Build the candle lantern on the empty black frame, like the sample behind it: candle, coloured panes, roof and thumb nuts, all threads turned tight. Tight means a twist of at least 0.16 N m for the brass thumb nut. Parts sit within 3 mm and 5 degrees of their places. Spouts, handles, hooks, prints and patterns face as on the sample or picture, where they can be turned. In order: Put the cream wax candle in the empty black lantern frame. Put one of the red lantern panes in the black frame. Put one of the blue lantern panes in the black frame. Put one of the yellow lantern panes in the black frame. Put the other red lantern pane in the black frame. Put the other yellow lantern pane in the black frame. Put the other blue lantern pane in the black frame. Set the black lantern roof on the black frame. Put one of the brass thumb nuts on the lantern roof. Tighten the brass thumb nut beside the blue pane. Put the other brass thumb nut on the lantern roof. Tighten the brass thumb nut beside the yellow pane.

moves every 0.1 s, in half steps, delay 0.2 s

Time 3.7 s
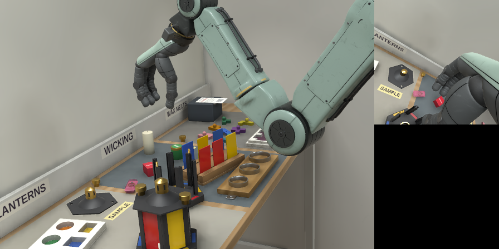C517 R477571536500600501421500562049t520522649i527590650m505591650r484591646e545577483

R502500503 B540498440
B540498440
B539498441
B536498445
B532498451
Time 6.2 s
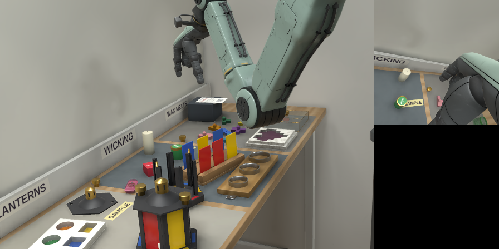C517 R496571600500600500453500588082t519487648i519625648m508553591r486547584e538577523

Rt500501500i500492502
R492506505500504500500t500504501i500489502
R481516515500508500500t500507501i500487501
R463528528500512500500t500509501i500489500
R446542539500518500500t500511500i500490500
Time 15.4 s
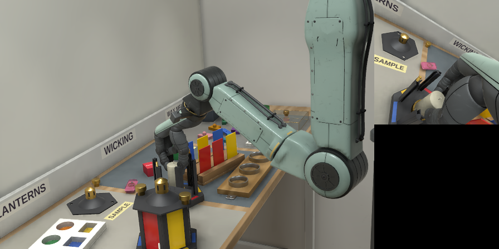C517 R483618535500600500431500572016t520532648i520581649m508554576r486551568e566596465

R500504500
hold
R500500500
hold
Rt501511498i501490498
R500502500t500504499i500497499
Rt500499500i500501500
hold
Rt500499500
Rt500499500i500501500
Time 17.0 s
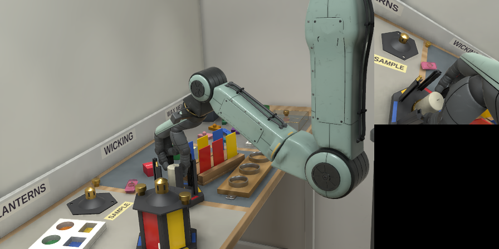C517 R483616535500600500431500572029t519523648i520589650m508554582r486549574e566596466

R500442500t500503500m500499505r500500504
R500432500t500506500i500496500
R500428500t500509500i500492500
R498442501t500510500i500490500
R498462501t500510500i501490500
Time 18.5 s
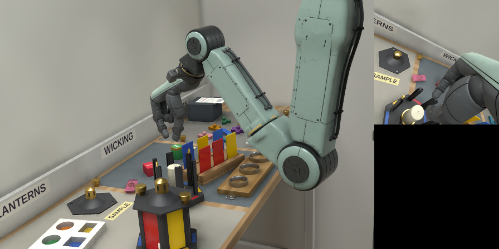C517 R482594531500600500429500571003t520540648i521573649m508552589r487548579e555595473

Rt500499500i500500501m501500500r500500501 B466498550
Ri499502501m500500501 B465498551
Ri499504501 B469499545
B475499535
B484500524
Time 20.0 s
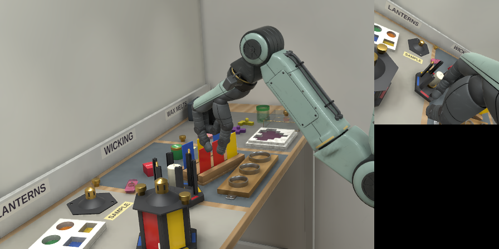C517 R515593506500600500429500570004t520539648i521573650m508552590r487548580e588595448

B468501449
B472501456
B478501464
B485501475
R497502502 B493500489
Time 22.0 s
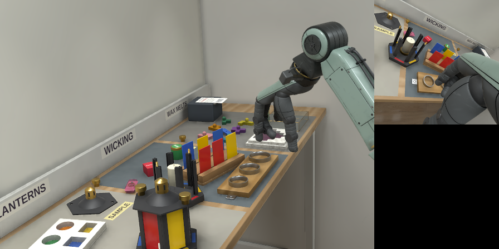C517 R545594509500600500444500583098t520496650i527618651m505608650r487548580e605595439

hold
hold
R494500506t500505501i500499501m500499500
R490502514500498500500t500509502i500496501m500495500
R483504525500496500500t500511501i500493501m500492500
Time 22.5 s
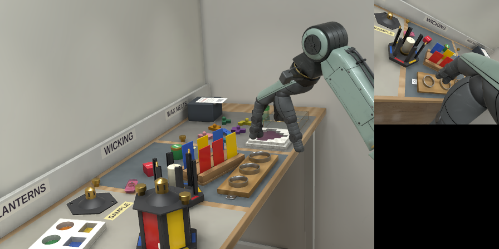C517 R544594510500600500444500583115t519490648i531624650m508624650r487548580e605595439

R475504535501496502500t500511500i500491500m500490500
R469504541501496502500t500510500i500490500m500489500
R469506541503496501500t500509500i500490500m500489500
R469506541503496501500t500509500i500490500m500489500
R469506541501494502500t500510500i500490500m500489500
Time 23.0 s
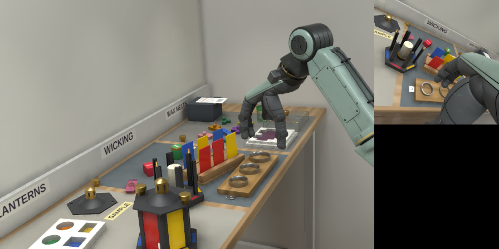C517 R537595519500600501441499581085t520505649i531610650m508610650r487548580e599594446

R467504542501494502500t500510500i500490500m500489500
R470504543503496501500t500509500i500490500m500489500
R470506543504496502500t500508500i500490500m500490500
R469506541502496503500t500508500i500489500m500490500
R469504541501496502500t500509500i500489500m500489500
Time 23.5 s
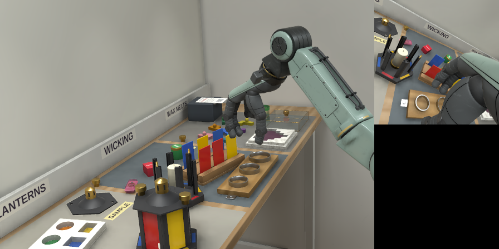C517 R528597531499600502437498578054t520520649i531594650m508592650r487548580e593591455

R469504541501494502500t500510500i500489500m500489500
R467504542504494502500t500510500i500489500m500489500
R469506541504496502500t500511500i500493500m500494500
R469506541501496502500t500505499i500494499m500495499
R469504541501494502500t500504499
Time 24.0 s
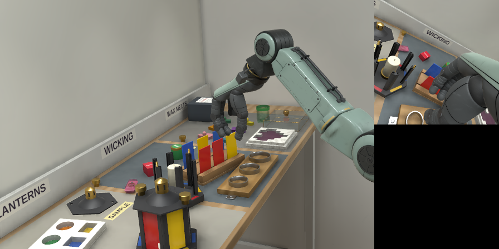C517 R519598543498600503433497575023t520534649i531577651m508576650r487548580e588587463

R469504541t500503499i500496499m500497499r500500499
R470506543503496501500t500499500i500499500m500499500r500500499
R469506541504494502500t500501500
R469504541502494503500t500506498i499498499m500497499r500500498
R469506541501496502500t500499500i500501500m500501500r500500501
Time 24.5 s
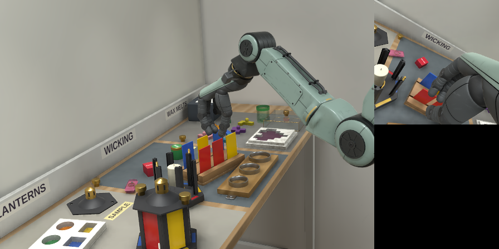C517 R510600554497600503430496571016t520538648i531573650m508573649r487548579e582582472

R472510539501496502500t500503500i500499500m500499500r499500500
R479524530t500505499i500497500m500498499r500501497
R487536520503498501500t501509498i499495499m500495499r500500496
R492536510t500497501i500502501m500502501r500500502
R497528502501500502500
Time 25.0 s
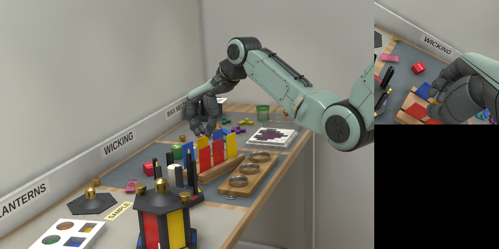C517 R503605564496600504427495568005t520545647i530569649m508570648r486549576e578577478

R502516499i501504501r500500503
hold
R500500500
hold
hold
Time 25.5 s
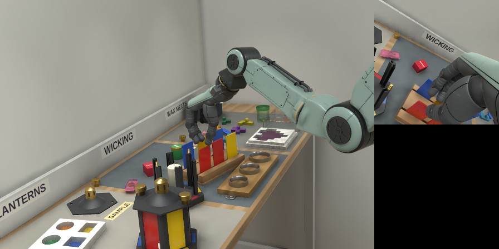C517 R503609564496600504427494568015t520539649i531573650m508573650r486549580e579578477

R499504498
R501510497
R502516499
R500522500
R499524498
R501524497
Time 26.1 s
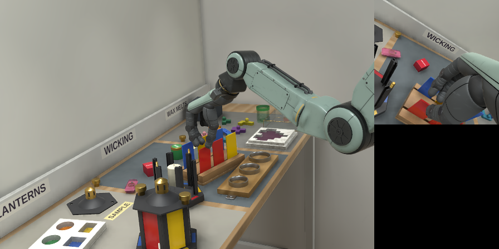C517 R503612564496600504427494568015t520539649i531573650m508573650r486549580e579579477

R501518497
R500510500501502502500
R500504500
R500502500
hold
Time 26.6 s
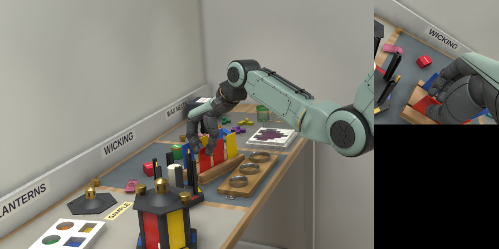C517 R503617564495600504428494569015t520539649i531573650m508573650r486549580e580580475

Rt500502500i500498500m500498500
Rt500505500i500494500m500495500
Rm500495500
Rt500505500i500494500m500495500
Rt500504500i500494500m500495500
Rt500504500i500494500m500495500
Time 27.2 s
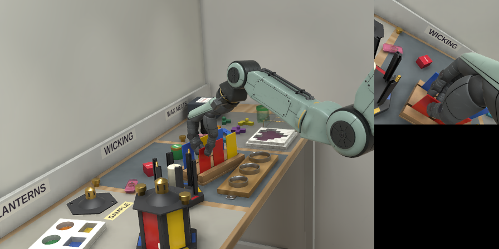C517 R503617564495600504428493569004t520544649i531567650m508568650r486549580e580580475

R500498500t500501500i500497500m500498500
R500492500t500506498i499497498m500498498r500500499
R500484500t501512495i498495497m500496497r500500496
R500466500t502516494i498494497m499494496
R500450500i498493497r500500496
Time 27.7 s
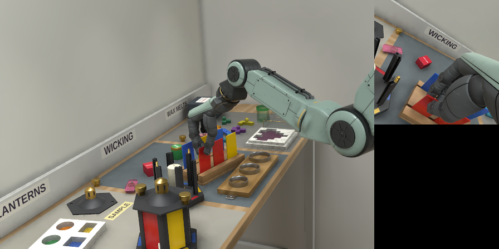C517 R503615564495600504428493569000t520546648i531564650m508565650r486549578e580579476

R500430500r500500497
R500416500499502498500r500500497
R497408499499504498500r500501497
R492408495
R476428484499504498500r500501497
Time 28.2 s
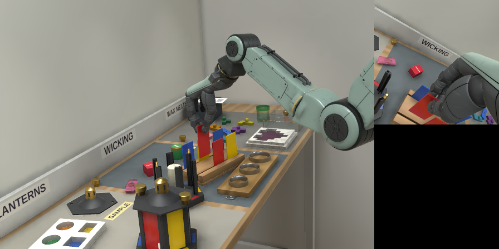C517 R503595564495600505429493570000t520547648i530564650m507565649r486549572e576576480

R456450471
R436474458500502500500r500501497
R422492448500504500500
R418498445
R422500448500502500500
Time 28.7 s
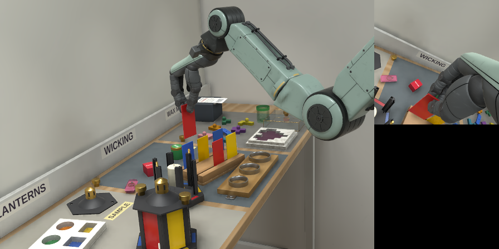C517 R489583554496600504431494572000t520547648i530564650m507565649r486551568e566571479

R437508457500502500500
R455512469
R476512484
R493508497
R502506499
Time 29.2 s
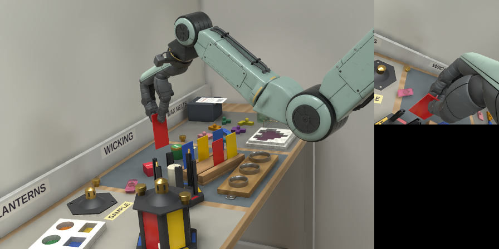C517 R474585544497600505432494573000t520547648i530564650m507565649r486551568e559569474

hold
R500500500
hold
hold
R501504502501502502500
R502508499
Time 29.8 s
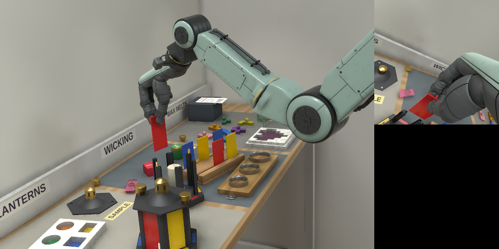C517 R474586544496600505432494573000t520547648i530564650m507565649r486551568e559570474

R501514497501500502500
R500520500
R500522500499500503500
R500518500
R501524502
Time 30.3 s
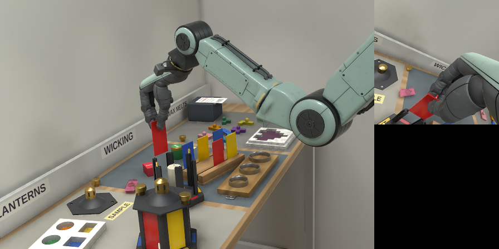C517 R474590544494600505433492574000t520547648i530564650m507565649r486551568e561572472

R502536499
R502550499
R500558500
R500560500t501514495m500495498r500501499
R500558500
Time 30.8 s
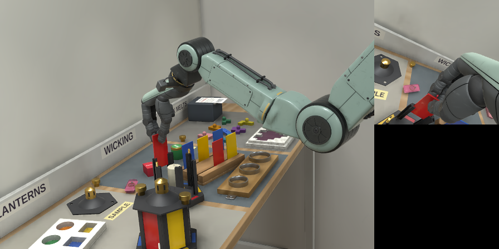C517 R474601544494600505433492574000t520547648i530564650m507565649r486551568e564575470

R500548500
R500536500
R502524499
R500512500
hold
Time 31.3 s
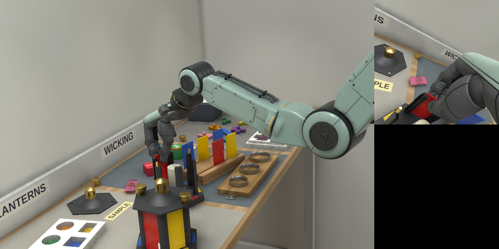C517 R474613544494600505433492574000t519547648i530564650m508565649r486552567e566577468

hold
hold
R500500500t501507498i499496499m500497499
R500502500t501500500i500499500m500499500
Rt500499500i500501500m500501500
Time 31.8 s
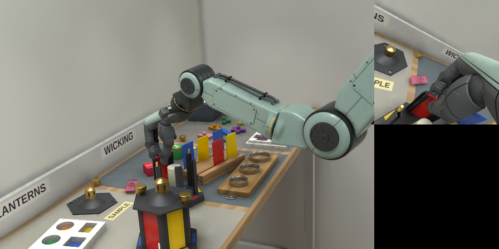C517 R474614544494600505433492574000t519547648i530564650m508565649r486552567e566577468

hold
Rt500500499i500501500m500501500
R500500500t500499500i500501500m500502500
R500492500t500495500i500506500m500506500r500500501
R500482500t500493501i500508500m500507500r500498506
R501464502500498500500m500505500r500497508
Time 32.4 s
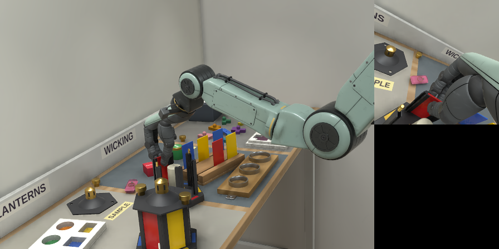C517 R474614544494600505433492574005t519544648i531567650m508569650r486552567e566577468

R504450507t500498500r500497508
R515448524499498498500r500499506
R526458545499496498500r500500504
R537474566499494498500
R548492583501494497500
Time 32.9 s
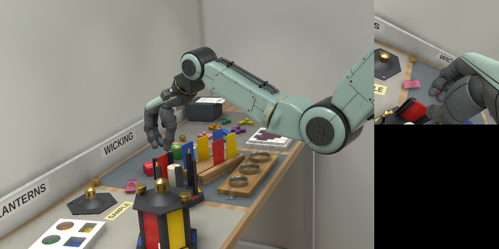C517 R477602549494600505431492572015t519539648i531574650m508573650r486548578e565574473

R551500588r500500501
R548506583500496500500
R538518564500496500500
R526532545500498500500
R512536523
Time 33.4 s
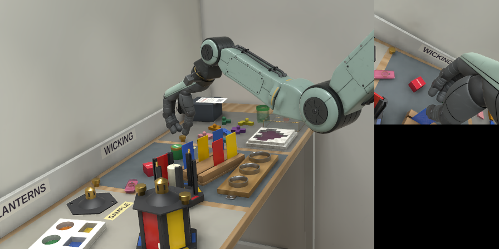C517 R490603571495600504428494569015t519539648i531574650m508573650r486549580e569568486

R504528507
R502514499
R500504500
hold
R499500498
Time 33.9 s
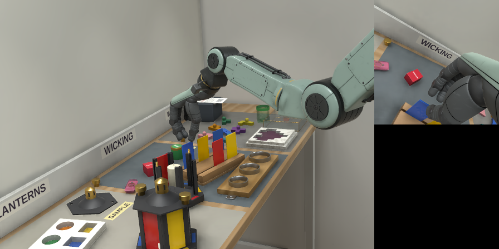C517 R491609574495600504428494569015t519539648i531574650m508573650r486549580e570568487

R499500498
R499504498
R502510499
R502516499
R500522500
R500524500
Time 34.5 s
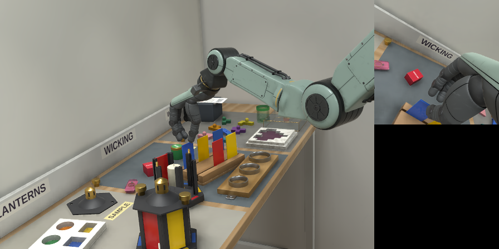C517 R491610574495600504428494569015t519539648i531574650m508573650r486549580e570568486

R502524499
R500518500
R500510500
R500504500
hold
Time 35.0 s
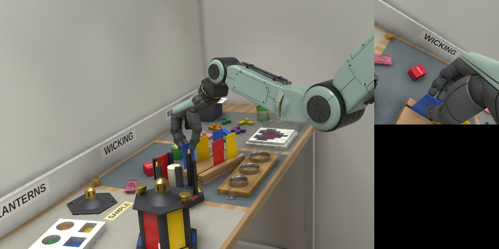C517 R491616574495600504428494569015t519539648i531574650m508573650r486549580e571569486

hold
Ri500498500m500499500
Rt500504500i500494500m500496500
hold
Ri500494499m500495500
Rt500503500i500494499m500495500
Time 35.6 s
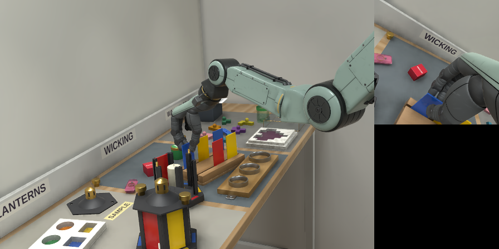C517 R491617574495600504428494569008t519542648i531569650m508570650r486549580e571569486

Rt500503500i500495500m500495500
Rt500503500i500496500m500495500
Rt500499500i500501500m501500500
Rt500505499i499498499m500499499r500500499
Rt501511496i499496498m499496497r500500496
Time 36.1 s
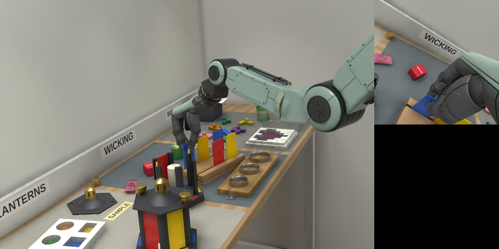C517 R491617574495600504428494569001t520544649i531564650m508565650r486549580e571569486

Rt502514495i498493497m499494496
R500492500r500500496
R500482500t501513496i498493498m500494498r500500497
R500470500500502500500r500500497
R499458498500506500500r500501497
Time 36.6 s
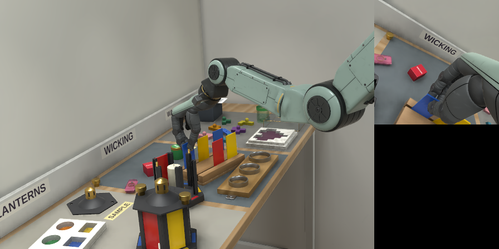C517 R491615574495600504428494569000t520547648i530563650m508564649r486549574e571569486

R499450498500514500500i499493497r500501497
R500446500500522500500
R500446500499528498500r500501497
R500444500499532498500
R500444500500534500500
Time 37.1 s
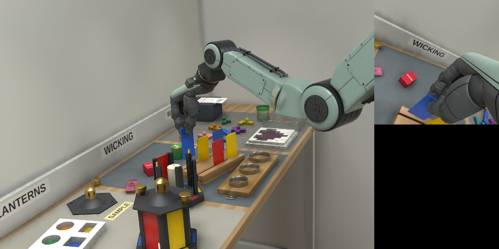C517 R491601574496600505440494580000t519546648i530563650m508564649r486550570e568568485

R500442500502536499500m499494497r500501498
R498444497501536497500
R497450492499534498500
R494462480499534498500
R491476468499534498500
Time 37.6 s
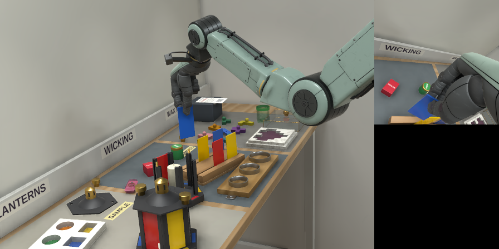C517 R491586573498600506470494595000t519546648i530563650m508564649r486551567e561564485

R488490455502534499500
R487498446501534497500
R487502442499534498500
R487500442499534498500
R488502444499534498500
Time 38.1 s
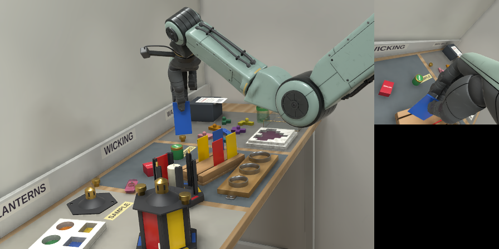C517 R489583561500600507503493600000t519546648i530563650m508564649r486551567e554563477

R489502448499532498500
R490508459499524498500
R493512471499516498500
R498514485499510498500
R500512496
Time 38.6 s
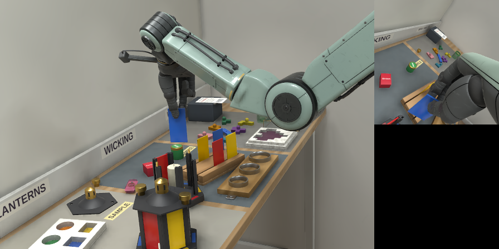C517 R486584548502600507529493596000t519546648i530563650m508564649r486551567e548562471

hold
hold
hold
R500504500
R499510498501502502500
R501516497503502501500
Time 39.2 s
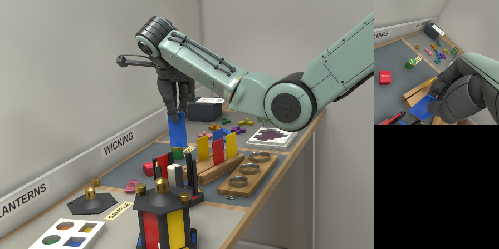C517 R486586548502600506530493595000t519546648i530563650m508564649r486551567e548562471

R501518497504502500500
R499518498
R499518498
R499526498
R500538500
